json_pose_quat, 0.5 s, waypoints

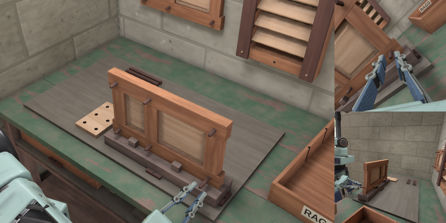R 351 -298 85, 95 -30 0, -26 -84 -48, 22. Base. Camera -294 -431 878, 74 24 -62, 32 -95 2
{"arm": {"position": [0.351, -0.298, 0.085], "rotation": [0.071, -0.651, 0.277, -0.703], "gripper": 0.022}, "base": [0.000, 0.000, 0.000]}

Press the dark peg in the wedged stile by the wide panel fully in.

{"arm": {"position": [0.354, -0.322, 0.108], "rotation": [0.111, -0.709, 0.128, -0.685]}}
